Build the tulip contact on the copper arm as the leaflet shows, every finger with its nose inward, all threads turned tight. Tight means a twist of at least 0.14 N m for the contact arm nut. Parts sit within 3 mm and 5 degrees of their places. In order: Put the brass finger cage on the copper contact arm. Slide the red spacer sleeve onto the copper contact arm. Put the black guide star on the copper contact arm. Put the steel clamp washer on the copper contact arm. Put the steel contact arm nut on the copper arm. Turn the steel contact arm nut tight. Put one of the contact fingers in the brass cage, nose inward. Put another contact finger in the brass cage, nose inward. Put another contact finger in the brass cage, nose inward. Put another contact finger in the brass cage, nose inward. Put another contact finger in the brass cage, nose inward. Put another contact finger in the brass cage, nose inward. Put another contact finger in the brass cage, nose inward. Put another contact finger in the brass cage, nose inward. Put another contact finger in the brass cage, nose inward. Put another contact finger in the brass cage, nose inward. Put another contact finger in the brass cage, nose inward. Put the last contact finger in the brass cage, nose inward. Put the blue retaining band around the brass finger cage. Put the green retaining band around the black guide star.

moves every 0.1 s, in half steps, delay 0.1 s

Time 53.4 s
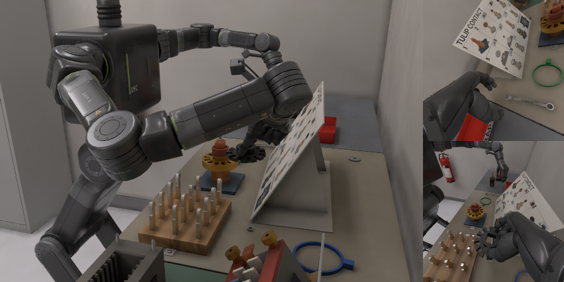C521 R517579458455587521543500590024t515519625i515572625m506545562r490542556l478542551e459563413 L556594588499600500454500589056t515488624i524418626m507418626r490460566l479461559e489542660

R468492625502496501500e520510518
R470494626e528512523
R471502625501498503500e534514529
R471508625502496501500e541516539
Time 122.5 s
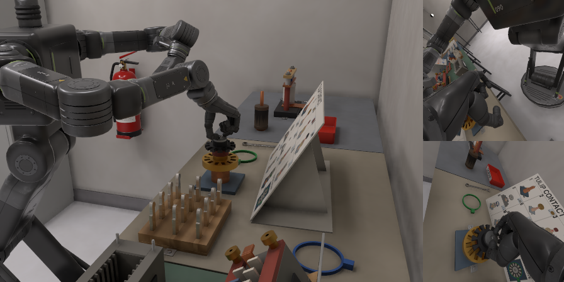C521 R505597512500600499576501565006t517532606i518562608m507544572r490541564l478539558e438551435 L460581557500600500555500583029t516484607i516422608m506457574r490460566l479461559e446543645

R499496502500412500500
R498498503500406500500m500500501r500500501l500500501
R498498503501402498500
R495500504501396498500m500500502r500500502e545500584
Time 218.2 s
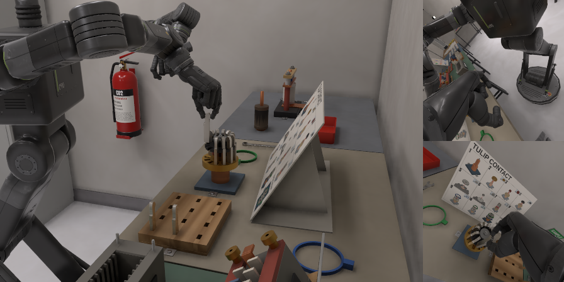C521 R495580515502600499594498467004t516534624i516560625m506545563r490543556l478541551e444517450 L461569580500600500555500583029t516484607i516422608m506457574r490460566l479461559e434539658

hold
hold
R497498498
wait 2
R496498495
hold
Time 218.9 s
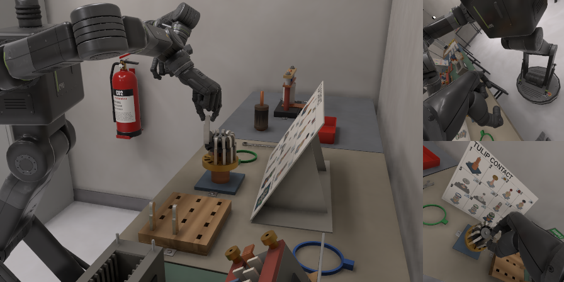C521 R495582515502600499594498467004t516534624i516560625m506545563r490543556l478541551e444518450 L461569580500600500555500583029t516484607i516422608m506457574r490460566l479461559e434539658

hold
hold
R499516497500498500500
R499536497e504512501
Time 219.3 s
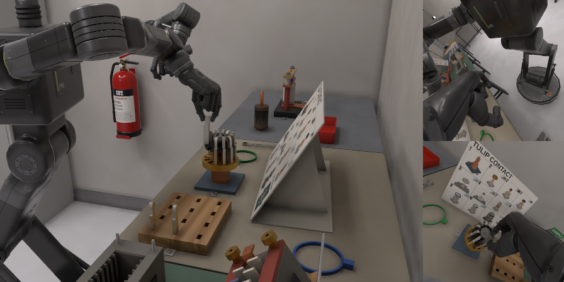C521 R495582515502600499594498467004t516534624i516560625m506545563r490543556l478541551e444518450 L461569580500600500555500583029t516484607i516422608m506457574r490460566l479461559e434539658

R499540497500498500500
R500534500
R498526499
R498520499t502512496i501488496
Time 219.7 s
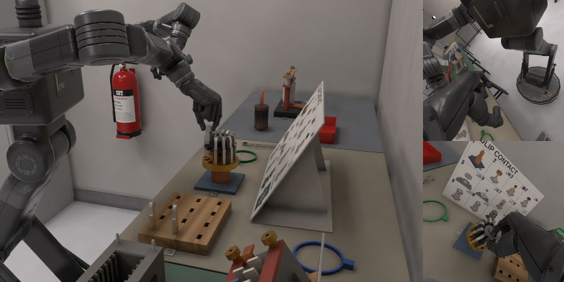C521 R496590515501600499595499469004t516534624i516560625m506545563r490543556l478541551e445521450 L461569580500600500555500583029t516484607i516422608m506457574r490460566l479461559e434540658

R497510498t501504499i501496499
Rt500499500i500501500
Rt500499500
Rt500499500i500501500
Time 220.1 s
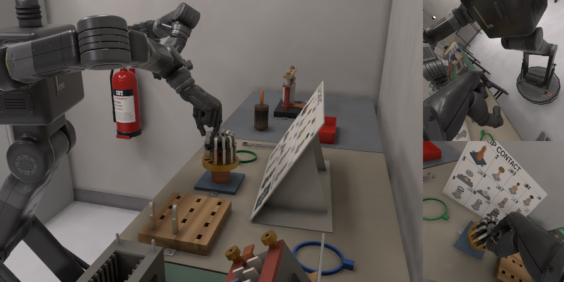C521 R496593515501600499595498469006t516533624i516561625m506545563r490543556l478541551e446523450 L461569580500600500555500583029t516484607i516422608m506457574r490460566l479461559e434539658

Rt500499500i500501500
hold
hold
R498496499t500497500i500502500m500500502r500498502l500499502
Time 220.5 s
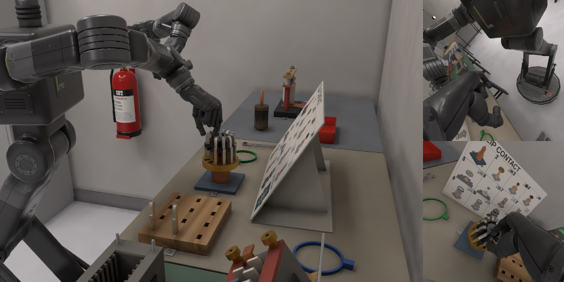C521 R496593515501600499595498469008t516531624i516563625m506545563r490543556l478541551e446523450 L461569580500600500555500583029t516484607i516422608m506457574r490460566l479461559e434539658

R498482499i499502500m500500504r500499504l501498505
R497464493500496500500i499502500m500499504r500499503l500499504
R490454467501480498500m500499507r500499506
R481458437501462498500m500500504l500500502
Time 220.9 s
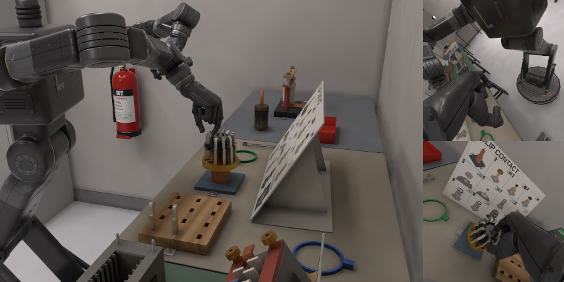C521 R496589515501600499595498470011t515529624i515565626m506544566r490541560l478540555e445522449 L461569580500600500555500583029t516484607i516422608m506457574r490460566l479461559e434540658

R474482404500444500500m500501504r500500504e416506380
R471508383499432502500m500500502r500500502l501500502e391524367
R471520383502432501500m500500502r500500502l501500502e384540381
R473522392502438501500m500500502e392532410
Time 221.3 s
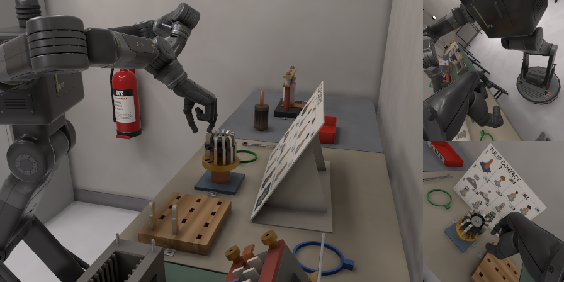C521 R491585497501600500600499507011t515529624i515566626m507544572r490540565l478540557e428523426 L460569580500600500555500583029t516484607i516422608m506457574r490460566l479461559e434540658

R476520398499442502500l500500501e402528431
R479516408497446501500e419528452
R479518412498448499500l500499501e430530464
R480516413500446500500e444530473
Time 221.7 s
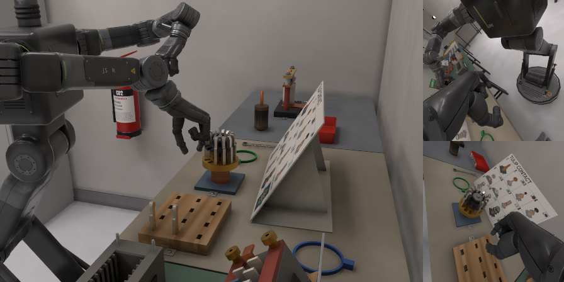C521 R486590475500600500588500547011t515529624i515566626m507544574r490540566l478540559e407529411 L460569580500600500555500583029t516484607i516422608m506457574r490460566l479461559e434540658

R482514414500446500500e460534481
R482516414497444501500e477540487
R479524408497438501500e487540491
R480530403500434500500
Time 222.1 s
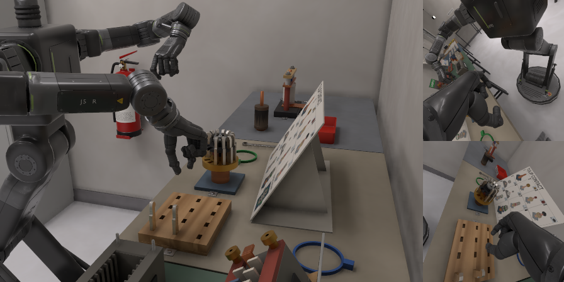C521 R482594456500600500564500577011t515529624i515566626m507544574r490540566l478539560e398537407 L460569579500600500555500583029t516484607i516422608m506457574r490460566l479461559e434540658

R485534428500448500500
R492534461498470499500
R494522487498486499500
R497508498
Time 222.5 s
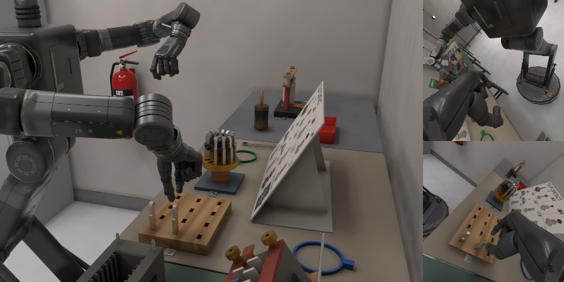C521 R479601441500600501533500595011t515529624i515566626m507544574r490540566l478539560e399542407 L461569579500600500555500583029t516484607i516422608m506457574r490460566l479461559e434540658

hold
hold
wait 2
R498496503
R498496506
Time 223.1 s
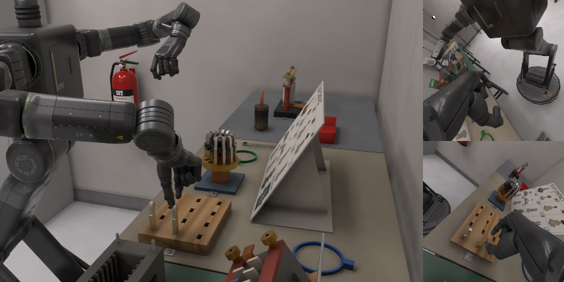C521 R478602440500600500531500595011t515529624i515566626m507544574r490540566l478539560e399542407 L460569579500600500555500583029t516484607i516422608m506457574r490460566l479461559e434540658

hold
hold
R499498502
hold
R499504502
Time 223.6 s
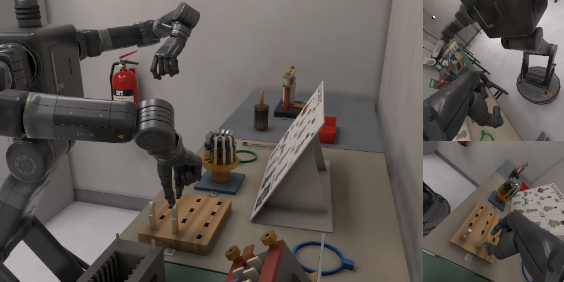C521 R478602441500600500531500595011t515529624i515566626m507544574r490540566l478539560e399542407 L460569579500600500555500583029t516484607i516422608m506457574r490460566l479461559e434540658

R497516501
R497526501
R499528502
R499522502t499504500i500495500
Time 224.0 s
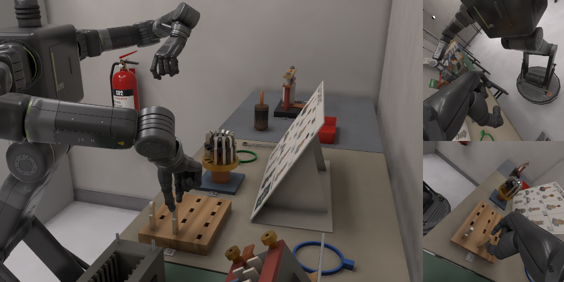C521 R478606441500600500531500595011t515529624i515566626m507544574r490540566l478539560e400543407 L460569579500600500555500583029t516484607i516422608m506457574r490460566l479461559e434540658

hold
Rt500504500i501494500
Rt500504500i501494500
Rt501504499i501495498
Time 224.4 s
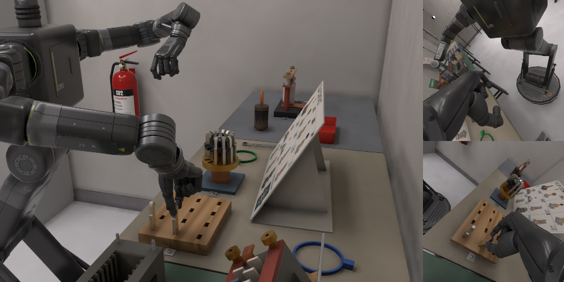C521 R479609441500600500531500595006t515531624i516561626m507544574r490540566l478539560e400544407 L461569579500600500555500583029t516484607i516422608m506457574r490460566l479461559e434540658

Rt501510497i501490496m500500498r500500497l501501498
Rt502517494i503484494m500500497
Rm500500497r500500497l501501497
R499490502t502517494i503484494m500500497r500500497
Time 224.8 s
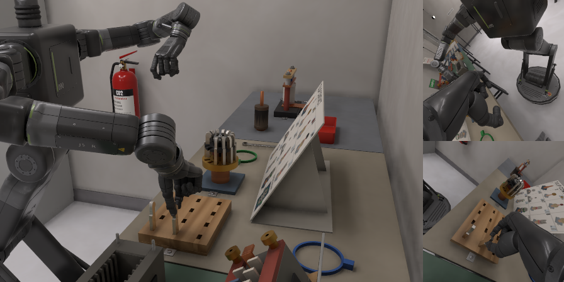C521 R479609441500600500531500595004t515533624i516560625m507544571r490540564l479540558e400544407 L461569579500600500555500583029t516484607i516422608m506457574r490460566l479461559e434540658

R499468502i502483494m500500497r500500497l501500498
R500446512m500500497r500500497l500500498
R506432535500504500500m500500497r500500497l500500498
R516430560499512502500
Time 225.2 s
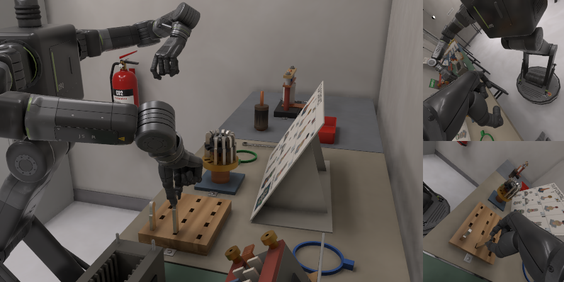C521 R479602442500600500531500595004t515534624i517560626m507544568r490540560l479540555e400543407 L461569579500600500555500583029t516484607i516422608m506457574r490460566l479461559e434540658

R522434584500520500500m500500497r500501497l500501498e521474509 Le502500501
R525438600500530500500e524470511
R525440607500544500500m500500497l500501498e526470512
R523444608500554500500e531472515
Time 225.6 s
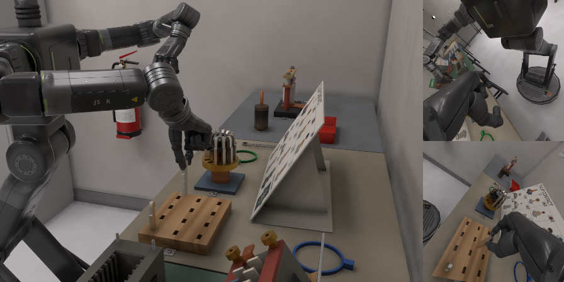C521 R484589460500600500547500588004t515534624i517560626m507544564r490541557l478541552e403537409 L461569579500600500555500583029t516484607i516422608m506457574r490460566l479461559e434540658

R521446607501558498500m500501499r500501499l500501499e536460521
R519452610503560499500
R518454612503558499500
R519454613501556498500r499502499
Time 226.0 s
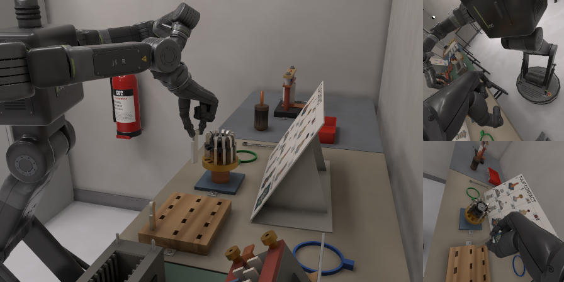C521 R490578483500600500579500561004t515534624i517560626m507545563r490542556l478542551e412530413 L460569580500600500555500583029t516484607i516422608m506457574r490460566l479461559e434540658

R520456616501556498500
R518466607501552498500e576442585
R514492585501542498500e562460577
R507520555501528498500t503515495e545486556
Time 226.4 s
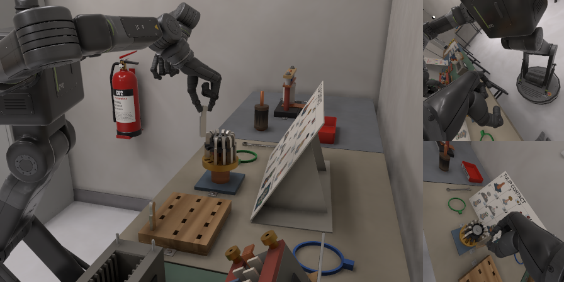C521 R494571506501600500596499528004t515534624i517560626m507545563r489543556l478542551e428518428 L461569580500600500555500583029t516484607i516422608m506457574r490460566l479461559e434540658

R501540524502514501500
R498540503
R498524496
R498504496501500498500
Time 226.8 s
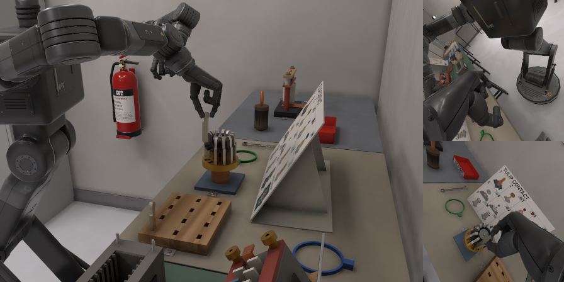C521 R495579511501600500598499519004t516533624i517560626m507545563r489543556l478542551e435518436 L461569580500600500555500583029t516484607i516422608m506457574r490460566l479461559e434540658

hold
hold
hold
R498498499
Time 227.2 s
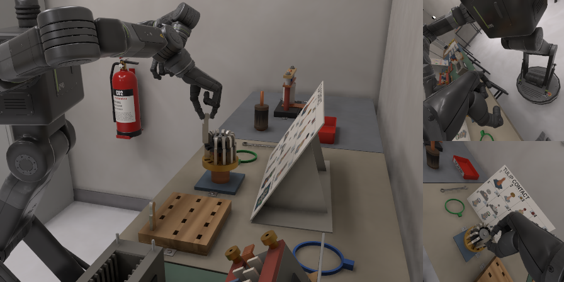C521 R495579511501600500598499519004t516533624i517560626m507545563r489543556l478542551e435518435 L460569580500600500555500583029t516484607i516422608m506457574r490460566l479461559e434540658

R498498496
R498498496
hold
hold
R498502496501500498500
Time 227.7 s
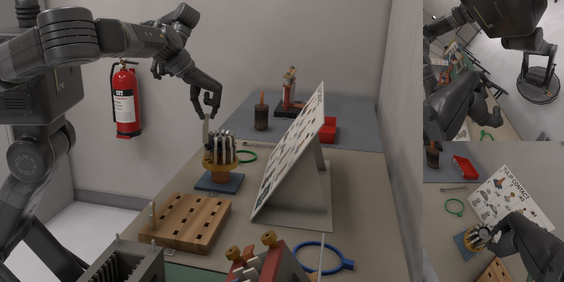C521 R495579510501600500598499519004t516533624i517560626m507545563r489543556l478542551e435519435 L461569580500600500555500583029t516484607i516422608m506457574r490460566l479461559e434540658

R497506493501500496500
R498510496
R497512498
R498508499
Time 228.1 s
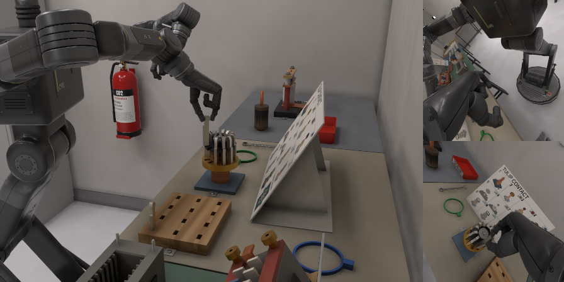C521 R495580510503600501598497519004t516533624i517560626m507545563r489543556l478542551e434520434 L461569580500600500555500583029t516484607i516422608m506457574r490460566l479461559e434540658

hold
hold
hold
R497516501
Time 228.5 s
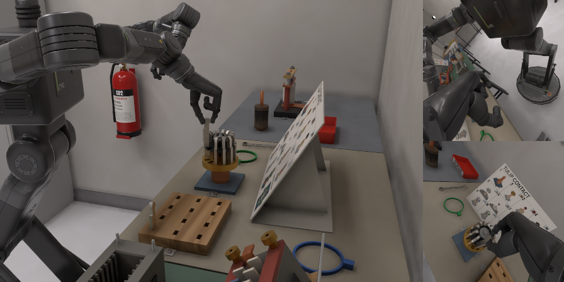C521 R495582510503600501598497519004t516533624i517560626m507545563r489543556l478542551e435520434 L461569580500600500555500583029t516484607i516422608m506457574r490460566l479461559e434540658

R499536502501500498500
R499542502e508518503
R500534500e507512504
R498526499
